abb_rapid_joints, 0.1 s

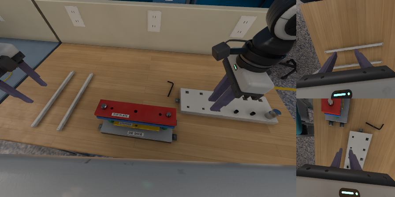R joints 108 57 -98 127 103 -90 -15, 351 -214 119, -1 1 -100, 99 -10 -1, 28. L joints 119 81 -117 102 -85 91 -76, 400 461 88, 0 0 -100, 99 -10 0, 73. Torso joints 342. Camera 141 3 449, 56 2 -83, 4 -100 0
T_ROB_R: MoveAbsJ [108.4,56.9,-97.9,126.6,103.1,-89.9,-15.0], vmax, fine, tool0;
T_ROB_R: g_MoveTo 27.7;
T_ROB_L: MoveAbsJ [118.9,81.2,-116.8,102.0,-85.3,90.8,-76.2], vmax, fine, tool0;
T_ROB_L: g_MoveTo 72.9;
Set_torso [342.4];

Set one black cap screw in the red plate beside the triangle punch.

T_ROB_R: MoveAbsJ [105.6,66.3,-99.3,125.9,97.9,-90.4,-25.0], vmax, fine, tool0;
T_ROB_L: MoveAbsJ [118.9,81.2,-116.8,102.0,-85.4,90.9,-76.2], vmax, fine, tool0;
